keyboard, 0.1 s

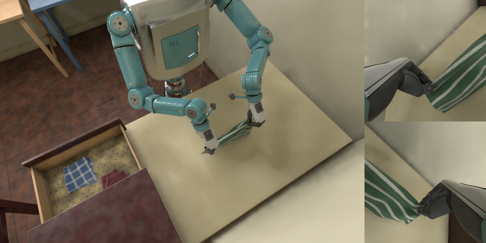R 92 848 313, -1 100 1, 48 2 -88, 0, tips 14 36 125, 21 50 125, 4 51 125. L 296 848 426, 0 100 1, -48 -1 87, 0, tips 15 -36 125, 22 -48 125, 5 -46 125. Base. Camera 1005, -3 89 46, 100 3 0

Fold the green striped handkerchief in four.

R> d4 f1 s7 L> d4 f1 s6
